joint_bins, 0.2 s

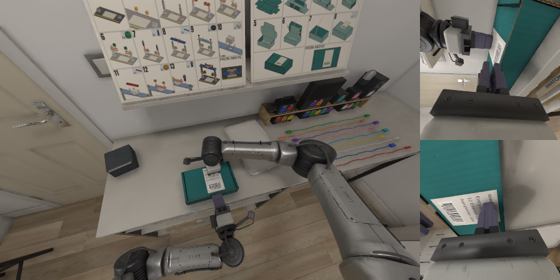R joints 69 29 -86 101 71 -87 -19, 490 -89 74, 1 0 -100, 100 2 1, 0. L joints 28 6 -91 111 -56 -99 -12, 359 -82 83, 99 0 -13, -13 0 -99, 7. Torso joints 395. Base. Head -14 54. Camera 231 -18 674, 57 -14 -81, -24 -97 0

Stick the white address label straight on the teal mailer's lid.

129 132 129 139 129 125 135 0 116 149 134 149 114 136 122 108 128 128 128 128 128 128
